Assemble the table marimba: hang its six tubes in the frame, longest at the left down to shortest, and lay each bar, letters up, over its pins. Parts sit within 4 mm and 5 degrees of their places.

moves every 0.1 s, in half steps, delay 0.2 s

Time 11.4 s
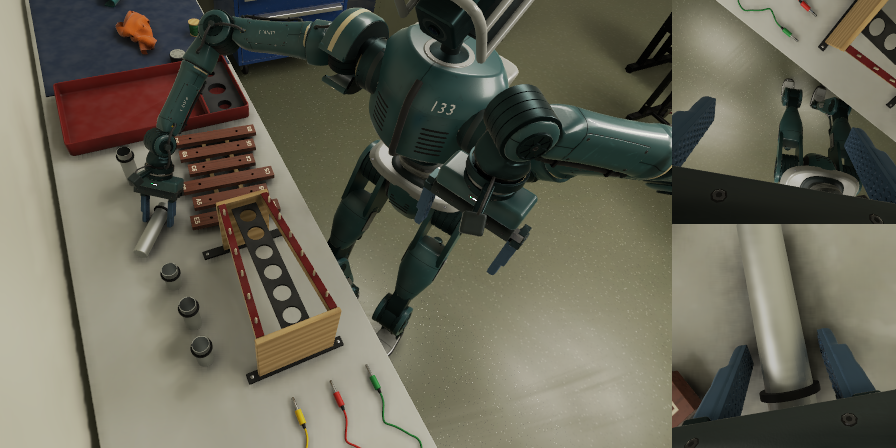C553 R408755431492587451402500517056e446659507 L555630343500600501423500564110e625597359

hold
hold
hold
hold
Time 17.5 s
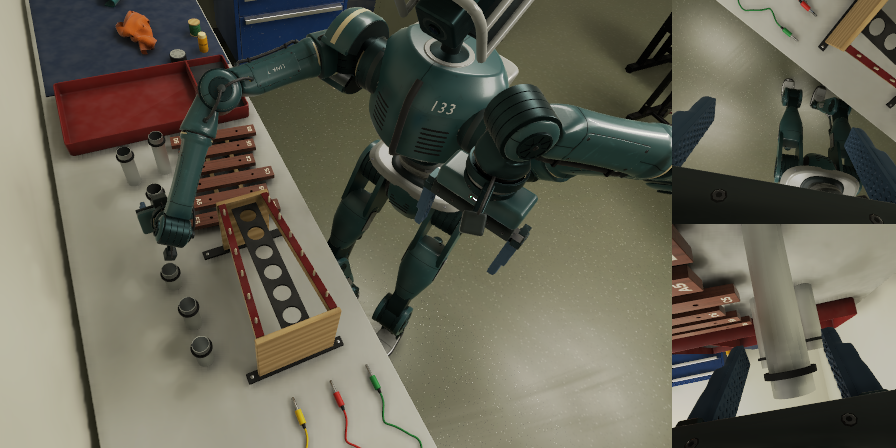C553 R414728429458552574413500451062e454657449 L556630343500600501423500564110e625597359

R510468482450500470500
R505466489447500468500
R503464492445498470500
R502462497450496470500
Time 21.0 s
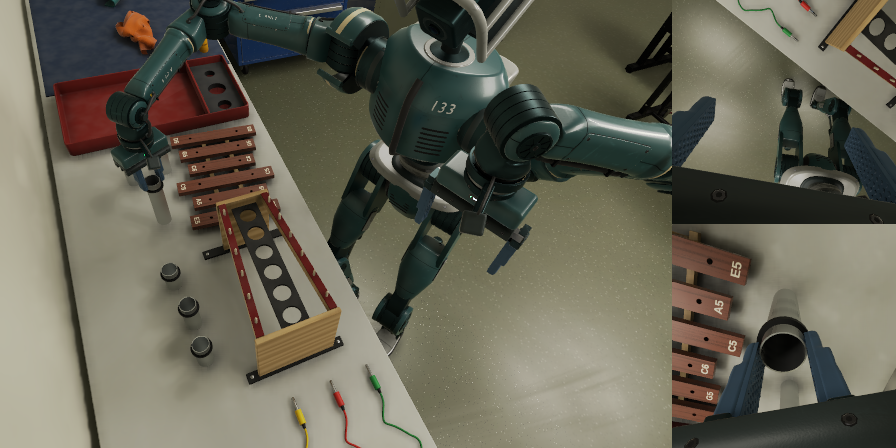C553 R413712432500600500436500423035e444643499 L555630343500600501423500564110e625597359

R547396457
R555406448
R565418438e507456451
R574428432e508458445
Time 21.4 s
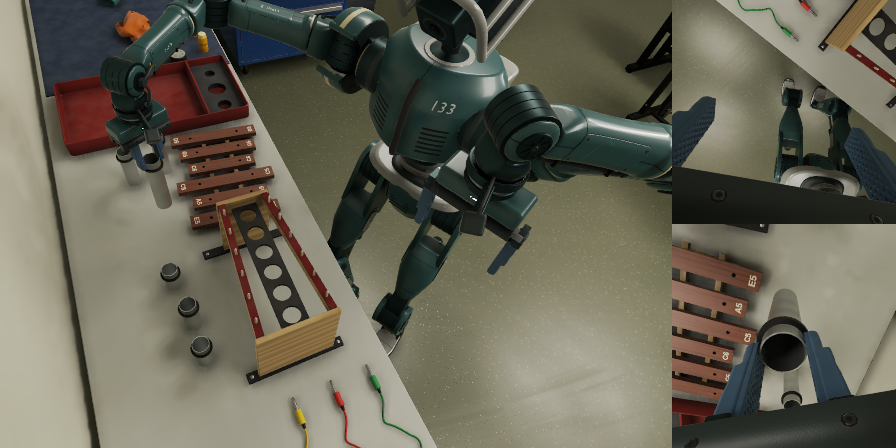C553 R420688425500600500436500423035e445635497 L555630343500600501423500564110e625597359

R579440428e511462437
R581450425e515464433
R582458423e518468428
R586464421e523470424
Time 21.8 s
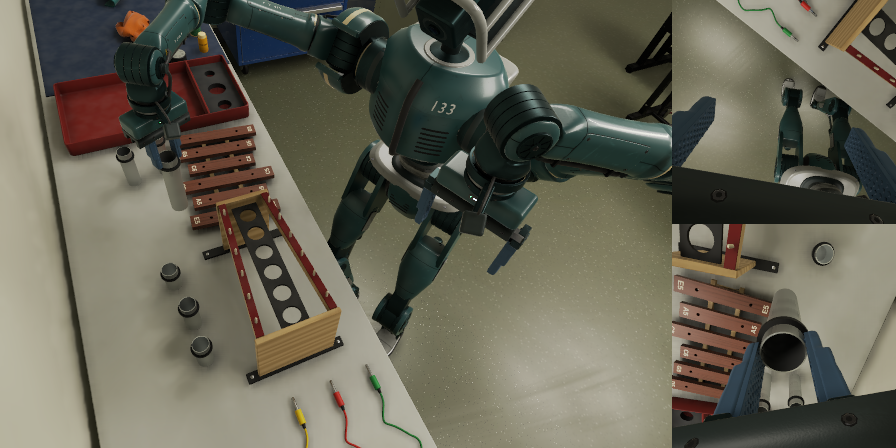C553 R436672411500600501436501423035e446626485 L555630343500600501423500564110e625597359

R587470419e529474418
R587474419500500500500e536478416
R588478417e543480413
R588480417e549482415
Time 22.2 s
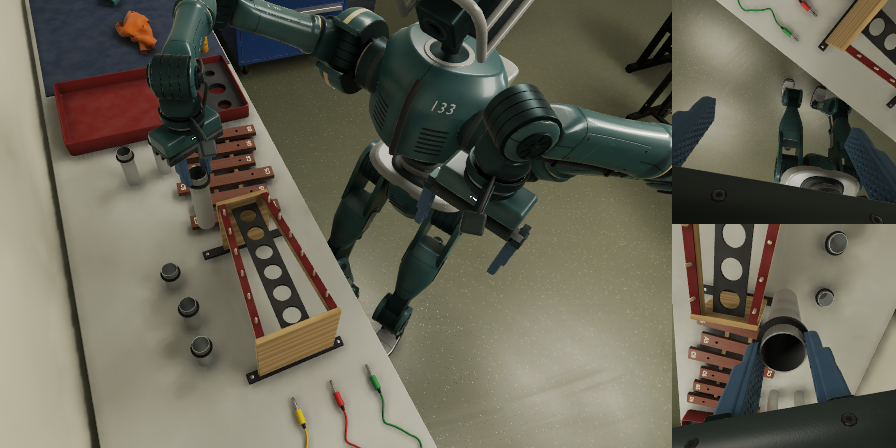C553 R455664393500600501436501423035e452619468 L555630343500600501423500564110e625597359

R590486419e556488415
R591490417e564494413
R589496416e573500412
R587506419e577508417
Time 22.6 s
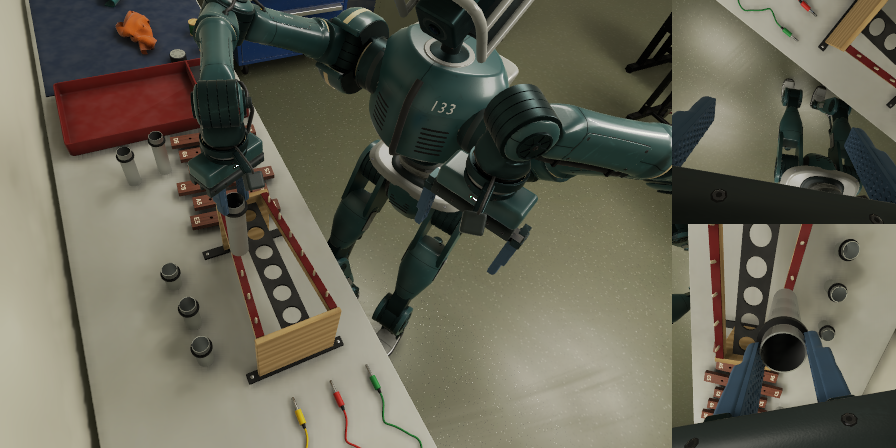C553 R475660375500600501436501423035e463616449 L555630343500600501423500564110e625597359

R579526428500500500500e573518429
R565542440
R537546464
R512540486
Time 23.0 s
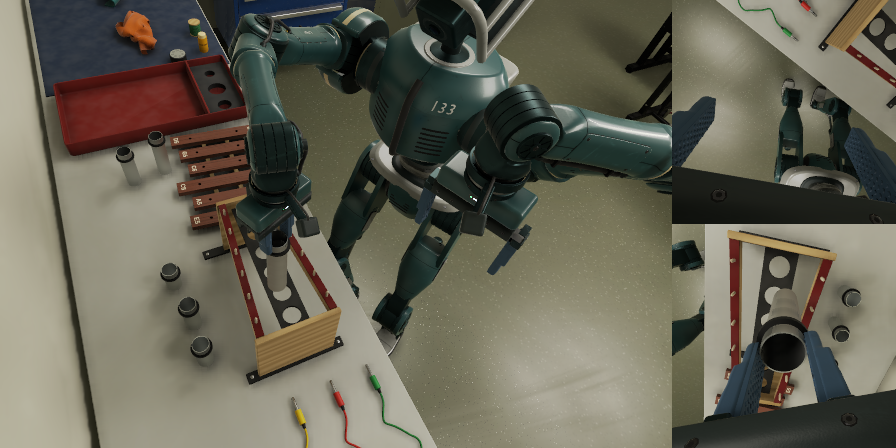C553 R494661358500600502436502423035e479618430 L556630343500600501423500564110e625597359

R499524497
R500508500
hold
hold
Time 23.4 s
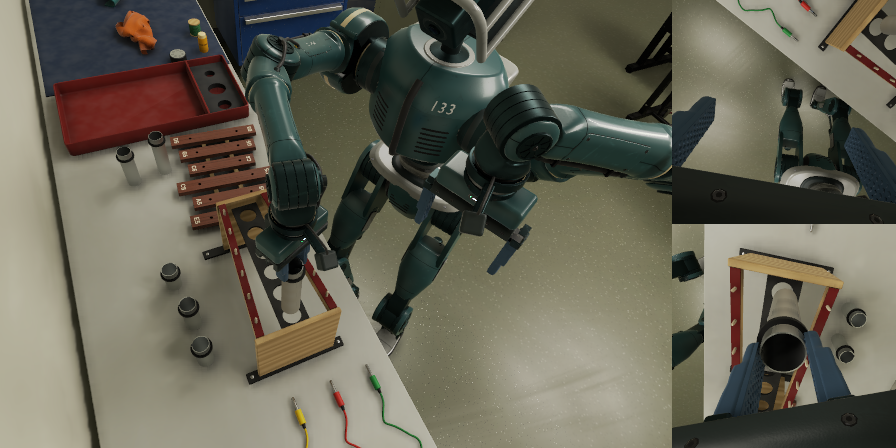C553 R499670353500600501436501423035e483622426 L555630343500600501423500564110e625597359

R501518503
R502536504501500498500
R501544503
R501540503
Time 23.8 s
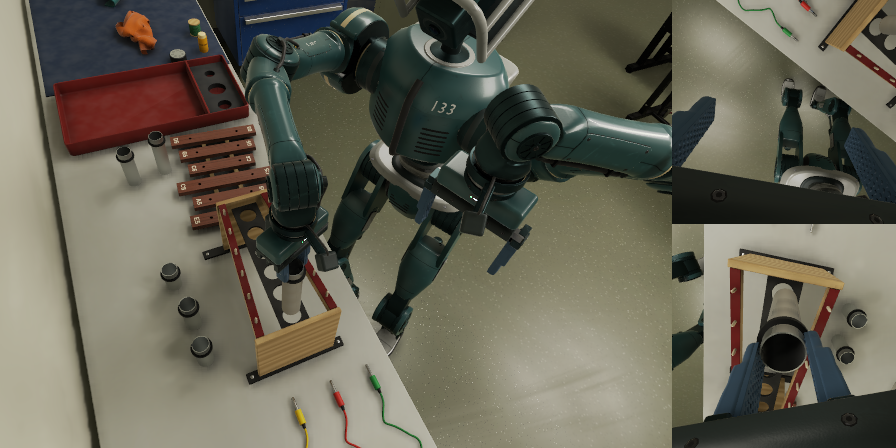C553 R500671353500600501436501423035e482622426 L556630343500600501423500564110e625597359

R501534503
R502528501
R500532500
R500542500
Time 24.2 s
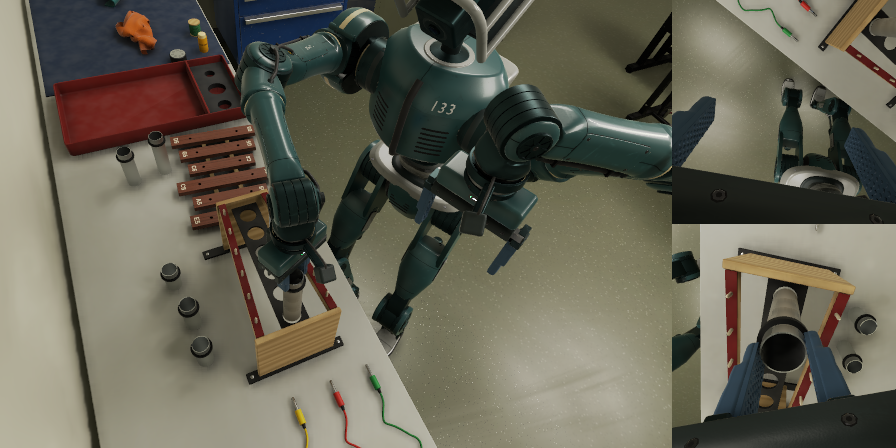C553 R500680354501600502436502423035e480626426 L555630343500600501423500564110e625597359

R498560499
R500578500
R500584500
R500582500
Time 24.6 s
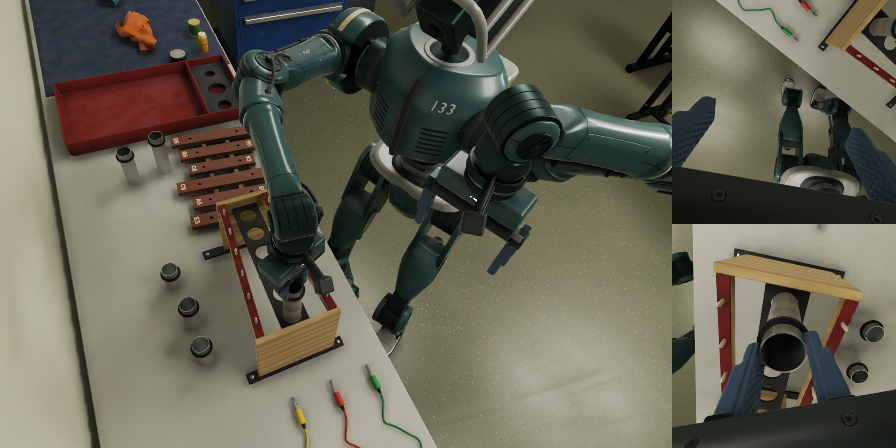C553 R500690354501600502437502423035e478631425 L556630343500600501423500564110e625597359

R500570500
R500554500
R500538500
R500526500499500502510
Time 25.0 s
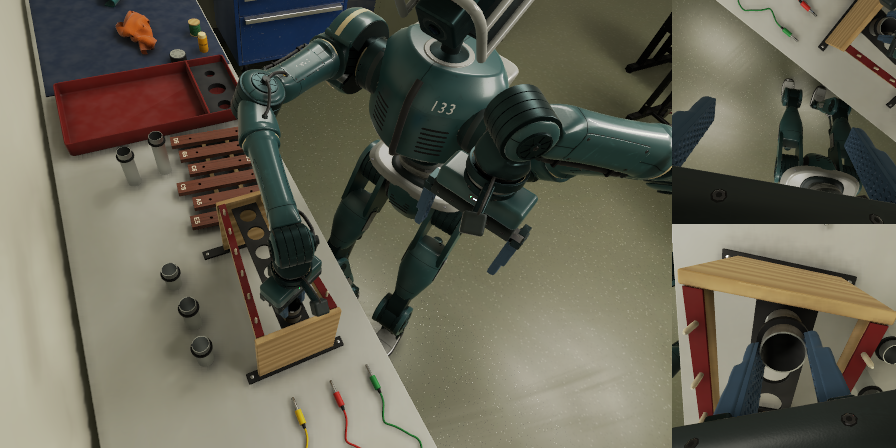C553 R500708354502600502437502423035e477640424 L555630343500600501423500564110e625597359

R500512500
R500504500
hold
hold
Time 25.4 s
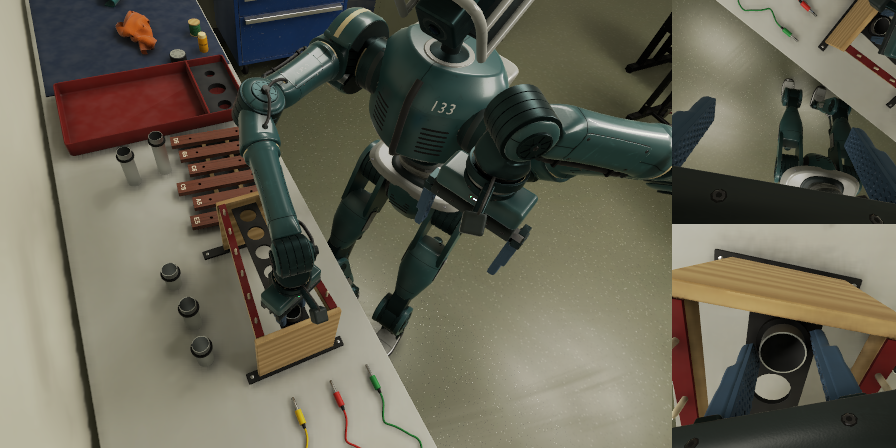C553 R500714354501600501437502423045e477643424 L555630343500600501423500564110e625597359

hold
hold
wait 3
R500474500
R496446502
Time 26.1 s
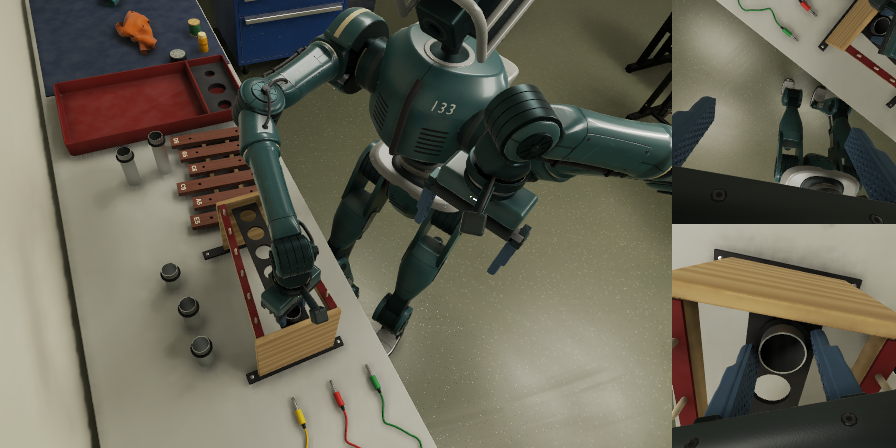C553 R500714354501600501437502423045e477643424 L555630343500600501423500564110e625597359

R486420517e483448522
R472410537501500498517e466440539
R448436566e439452565
R429472589500500500500
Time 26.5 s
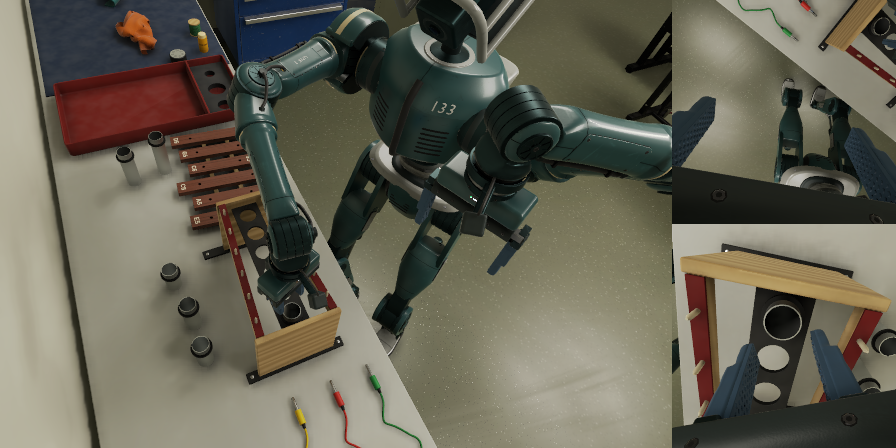C553 R498701356501600501437501423045e476637426 L556630343500600501423500564110e625597359

R421498601
R420510603
R420514603
R420514603500498500500e449502606
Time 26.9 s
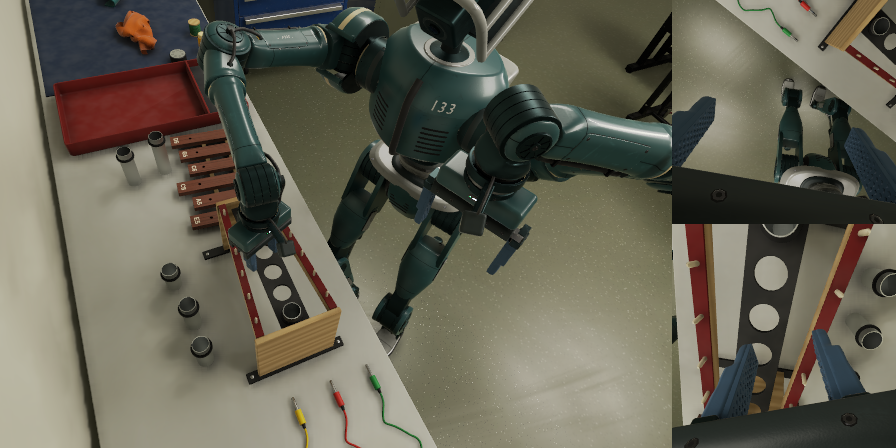C553 R482695376501600501436501423052e460629444 L555630343500600501423500564110e625597359

R419514604e457506611
R419514604e466512613
R419514604e476514612
R421514601e486518609
